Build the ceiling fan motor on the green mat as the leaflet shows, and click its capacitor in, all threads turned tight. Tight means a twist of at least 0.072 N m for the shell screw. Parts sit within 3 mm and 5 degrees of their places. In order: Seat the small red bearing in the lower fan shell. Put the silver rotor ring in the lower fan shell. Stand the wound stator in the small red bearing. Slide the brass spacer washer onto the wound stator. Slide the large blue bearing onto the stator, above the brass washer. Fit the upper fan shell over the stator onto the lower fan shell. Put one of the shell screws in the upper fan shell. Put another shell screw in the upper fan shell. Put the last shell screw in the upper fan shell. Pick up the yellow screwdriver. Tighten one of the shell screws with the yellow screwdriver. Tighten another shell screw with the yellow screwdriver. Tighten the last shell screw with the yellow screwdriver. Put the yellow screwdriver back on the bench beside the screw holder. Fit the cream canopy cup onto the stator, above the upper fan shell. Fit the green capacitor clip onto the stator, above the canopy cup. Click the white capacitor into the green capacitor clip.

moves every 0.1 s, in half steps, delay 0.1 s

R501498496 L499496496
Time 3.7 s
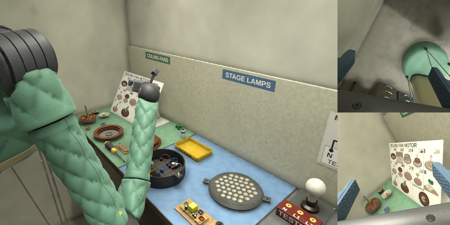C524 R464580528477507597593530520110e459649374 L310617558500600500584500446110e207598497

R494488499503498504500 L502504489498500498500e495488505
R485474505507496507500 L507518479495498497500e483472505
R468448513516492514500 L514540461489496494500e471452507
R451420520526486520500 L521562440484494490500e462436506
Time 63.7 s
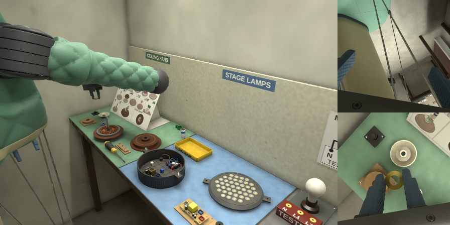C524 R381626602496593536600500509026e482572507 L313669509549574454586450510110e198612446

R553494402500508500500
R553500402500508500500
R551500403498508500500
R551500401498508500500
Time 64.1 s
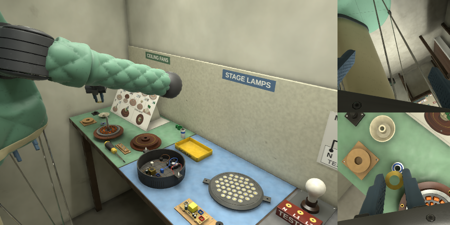C524 R392625582498593536600501504026e496573494 L313669509549574454586450510110e198612446

R551498401500506498500
R553500398500506498500
R552502405500508500500
R539518429
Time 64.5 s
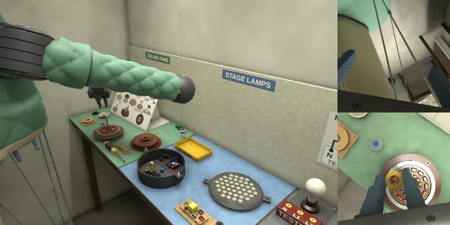C524 R403625562501593536600500499026e508573478 L313669509549574454586450510110e198612446

R523532456
R509534478498502500500
R503522493
hold
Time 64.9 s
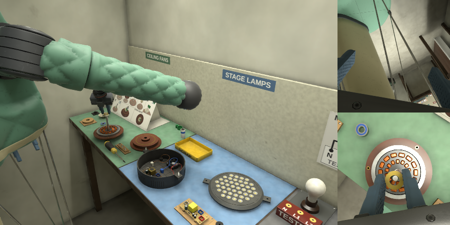C524 R407631554501593535600500496026e513575468 L313669509549574454586450510110e198612446

hold
hold
R501498496
hold
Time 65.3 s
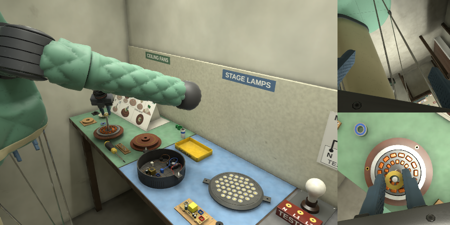C524 R408632554501594535600500496026e513575467 L313669510549574454586450510110e198612446

hold
hold
R500498498
hold
hold
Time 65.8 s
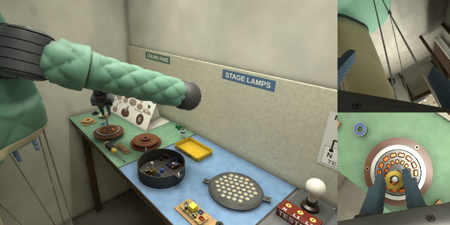C524 R407632554501594535600500496026e513576467 L313669510549574454586450510110e198612446

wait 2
R502500498
R500502498
R499506496
R499510496
R501518496
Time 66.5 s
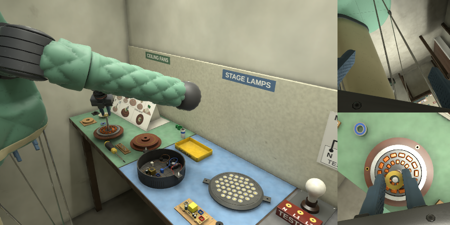C524 R407633554501594535600500496026e513576467 L313669509549574454586450510110e198612446

R501532496
R502542498
R500550498
R500550498
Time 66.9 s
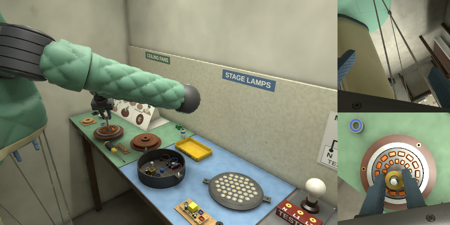C524 R407640554501594535600500496026e512579466 L313669509549574454586450510110e198612446

R499540496
R502528498
R502516498
R502508498
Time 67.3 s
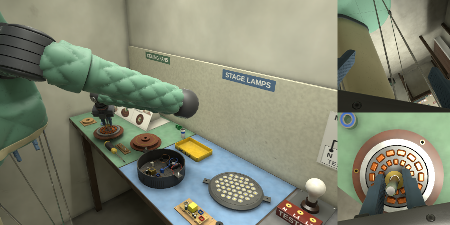C524 R407649554501594535600500496026e510583465 L313669510549574454586450510110e198612446

R499502496
hold
hold
hold
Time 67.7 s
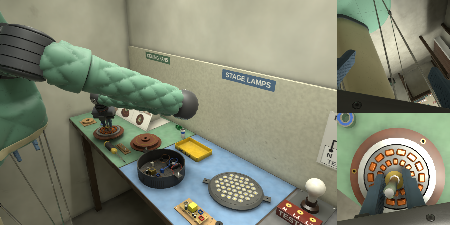C524 R407651554501593535600500496026e510584465 L313669509549574454586450510110e198612446

R502500498
R502504498
R500510498
R500514498
R502512498
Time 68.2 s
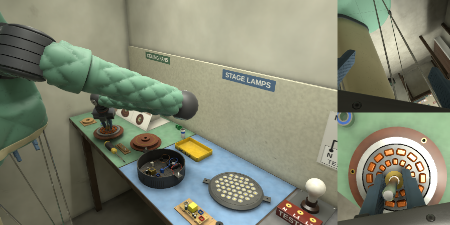C524 R407652554501594535600500496026e510584464 L313669509549574454586450510110e198612446

R502508498
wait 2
R500498498
hold
R500498498500500500510
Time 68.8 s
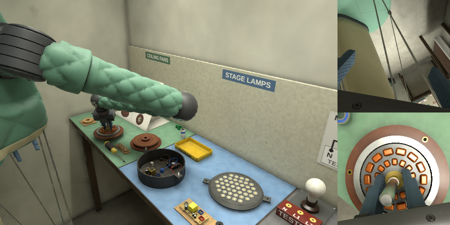C524 R407654554501593535600500496026e510585464 L313669509549574454586450510110e198612446

hold
hold
hold
R502496498
R502486498
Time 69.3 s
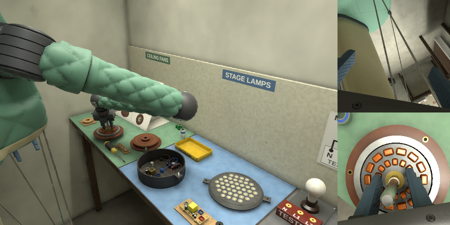C524 R407654554501594535600500496036e509585464 L313669509549574454586450510110e198612446

R502470498500500500523
R499446496
R499426496
R500416498
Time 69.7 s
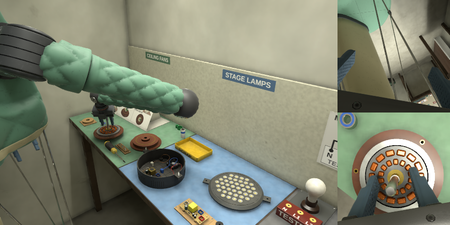C524 R407647554501594535600500496057e511583465 L313669510549574454586450510110e198612446

R502416498e510470511
R501436496
R502460498
R500480498
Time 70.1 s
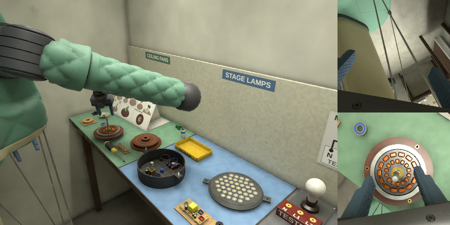C524 R407632554501594535600500496059e513576467 L313669509549574454586450510110e198612446

R500492498
hold
hold
R495500507
R489504520500498500500
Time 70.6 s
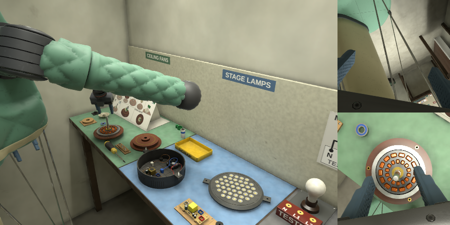C524 R407630554501594535600500496059e513575468 L313669510549574454586450510110e198612446

R477508544500494500500
R465512562500492500500
R458514578500492500500
R458518580500492500500
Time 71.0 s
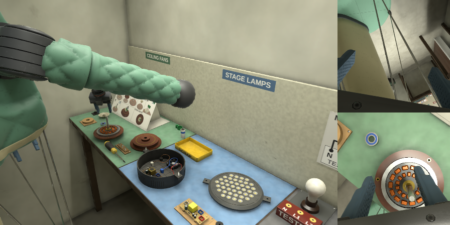C524 R401633565500594535600500500059e508576475 L313669509549574454586450510110e198612446

R461522573500492500500
R466532564500494500500
R472544551502494500500
R478556538502496500500
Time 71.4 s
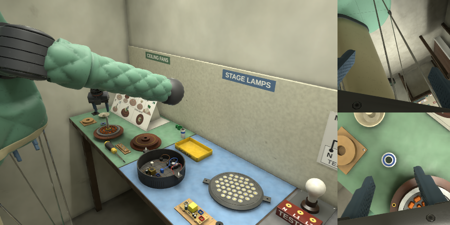C524 R393640581498594534600500505059e498578488 L313669510549574454586450510110e198612446

R487566522
R496570511
R498556502
R500534498
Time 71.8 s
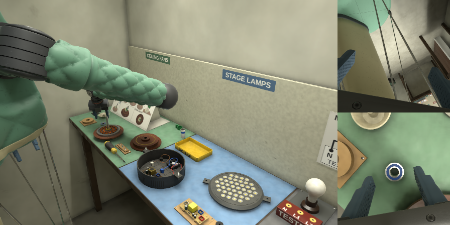C524 R391654585498594534600500507059e491584491 L313669509549574454586450510110e198612446

R501514496
hold
R500498498
R500498498
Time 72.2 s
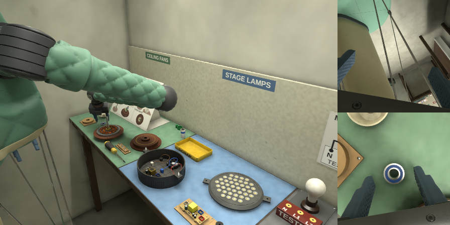C524 R391657585498594535600500507059e490586490 L313669509549574454586450510110e198612446

hold
R502498498
R500502498
R500510500500498500500
R500516502
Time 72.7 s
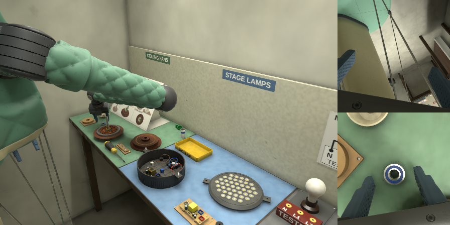C524 R390658586498594534600500507059e490587490 L313669510549574454586450510110e198612446

R501520504
R501522504
R500516502
R500510502
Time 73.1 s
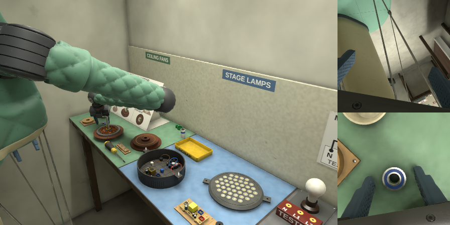C524 R390663587498594534600500507059e489588490 L313669510549574454586450510110e198612446

hold
hold
R499496496500500500460
R500498498500500500460
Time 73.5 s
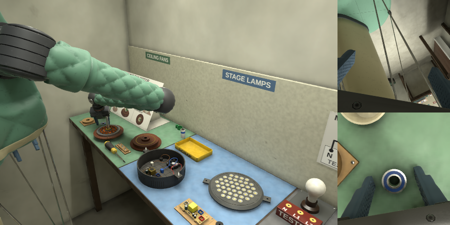C524 R390664587498594534600500507059e488589490 L313669510549574454586450510110e198612446

R502498498500500500460
R502498498500500500466
hold
hold
R500490498
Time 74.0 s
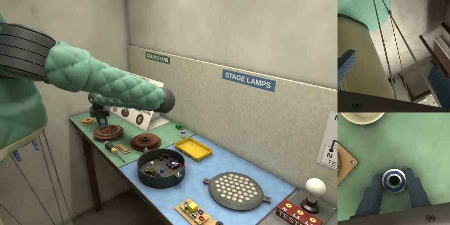C524 R390664587498594534600500508034e488589491 L313669509549574454586450510110e198612446

R501478496
R503456491
R506434487500502500500
R511414478
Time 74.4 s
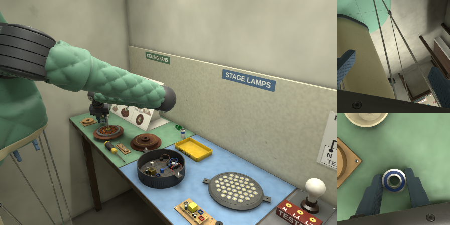C524 R391658586498594534600500507034e489587491 L313669510549574454586450510110e198612446

R514406473500502500500
R514402471
R515406467500504500500
R518416461e530472485
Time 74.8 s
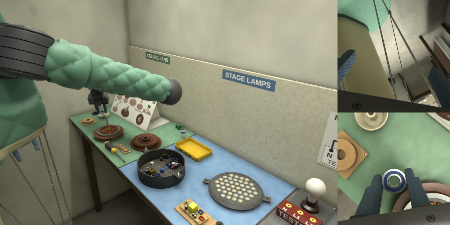C524 R393639581498594535600500506034e496579490 L313669509549574454586450510110e198612446

R523432452498504500500
R531450440498506500500
R537462429500506500500
R540484419500506500500
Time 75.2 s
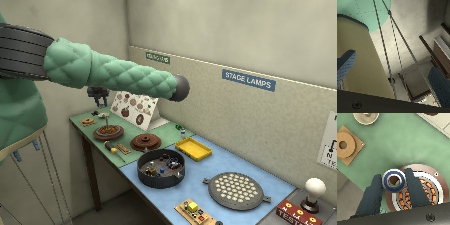C524 R399626571500594534600500502034e503573484 L313669510549574454586450510110e198612446

R540502419500508500500
R534520432
R525530451500504500500
R512528474
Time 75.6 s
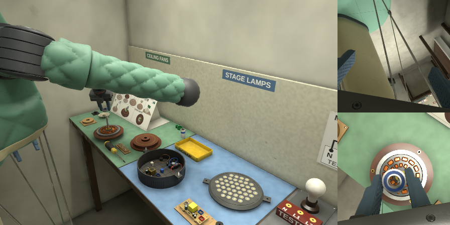C524 R407628556501594535600500498034e512573471 L313669509549574454586450510110e198612446

R502518489
R502506498
hold
hold
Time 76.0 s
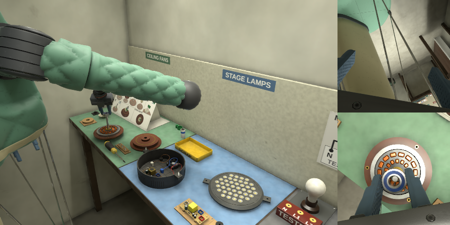C524 R408632554501594534600500497034e513575468 L313669510549574454586450510110e198612446

hold
hold
R500500498
hold
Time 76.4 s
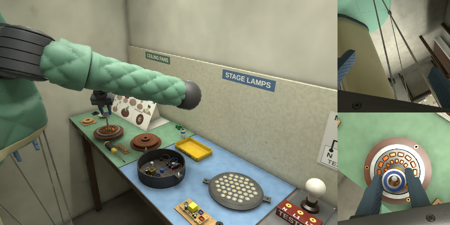C524 R408632554501594534600500497034e513575468 L313669509549574454586450510110e198612446

R500502498
R499504496
R501512496
R501520496
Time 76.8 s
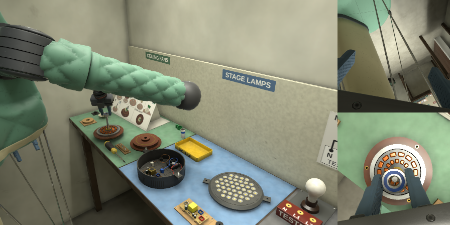C524 R407633554501594534600500497034e513576468 L313669510549574454586450510110e198612446

R502534498
R500544498
R500550498
R502550498500500500500
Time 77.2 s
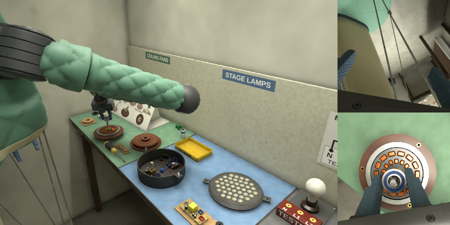C524 R407641554501594534600500497034e512579467 L313669509549574454586450510110e198612446

R501542496
R501528496
R500516498
R500510498
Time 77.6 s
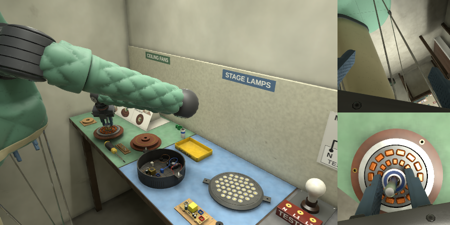C524 R408649554501594534600500497034e510583465 L313669510549574454586450510110e198612446

hold
hold
R502504498498500500510
R501504496498500500508
hold
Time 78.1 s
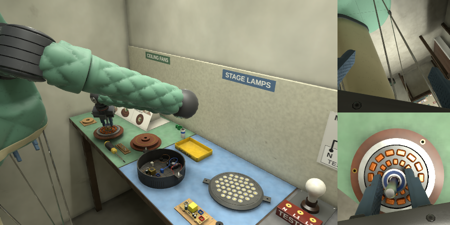C524 R407650554501594534600500497034e510583465 L313669509549574454586450510110e198612446

hold
hold
R500492498
R500488498
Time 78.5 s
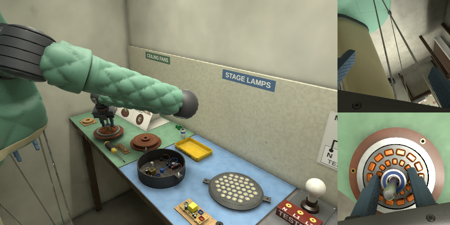C524 R408651554501594533600500497042e510583465 L313669510549574454586450510110e198612446

R499480496498500500500
R501478496490500500500
R501484496472500500500
R501492494456500503500
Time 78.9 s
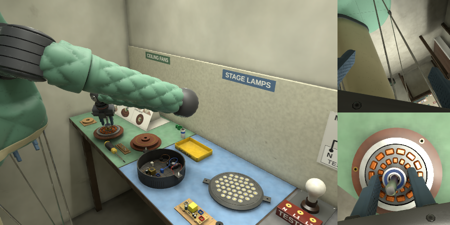C524 R408648554501595531600500497042e510582467 L313669509549574454586450510110e198612446

R499494494458500503500
R499494494468500501477
R499496494480500501500
R501498494
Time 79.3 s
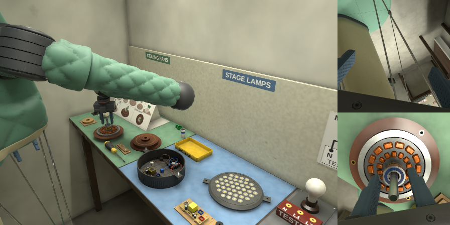C524 R407647553500600503600500497042e507578475 L313669510549574454586450510110e198612446

hold
hold
R500502498
R500508498
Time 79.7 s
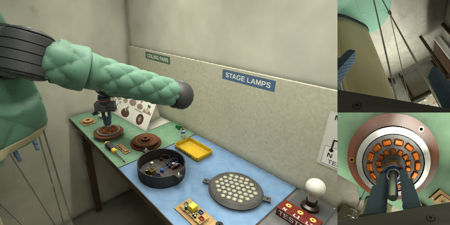C524 R408647552500600500600500497019e507578476 L313669509549574454586450510110e198612446

R500514498
R502516498
R502522498
R502528498
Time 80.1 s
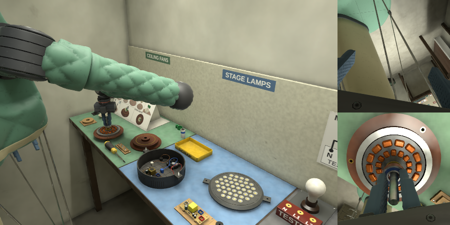C524 R407648553500600500600500497019e506579476 L313669509549574454586450510110e198612446

R502534498
R502534498
R502528498
R502526498
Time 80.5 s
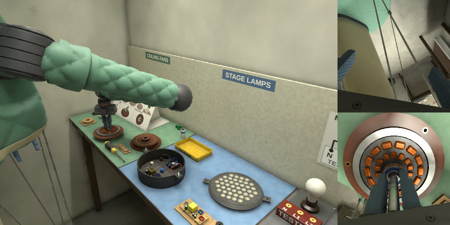C524 R407652553500600500600500497019e506580476 L313669509549574454586450510110e198612446

hold
hold
hold
R502512498
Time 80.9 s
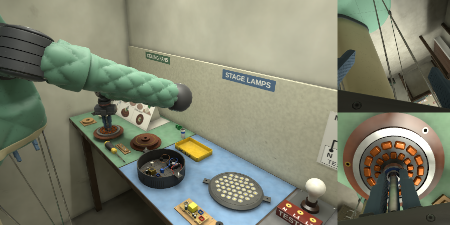C524 R407652553500600500600500497019e505580476 L313669509549574454586450510110e198612446

R502492498504500499540
R502454498512500500540
R502414498522500500540
R501396494534500499540
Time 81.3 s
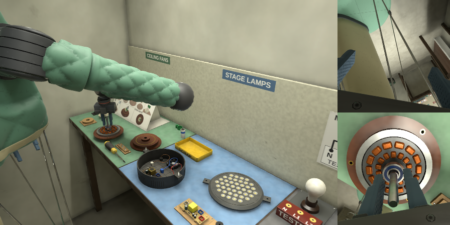C524 R408646553500600505600500497040e507579475 L313669510549574454586450510110e198613446

R499400492542500497522
R499426496536500498500
R502454498526500500500
R500480500
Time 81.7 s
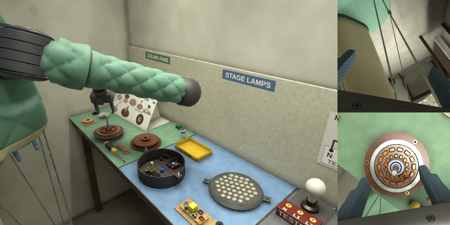C524 R407628552501595531600500497073e513573470 L313669509549574454586450510110e198612446

R502492500504500499500
hold
hold
R499498496
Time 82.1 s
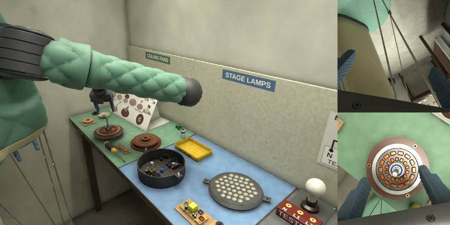C524 R408627553501594534600500497073e514572469 L313669510549574454586450510110e198612446

hold
R507498495500502502500
R521498491500504502500
R542498483500508500500
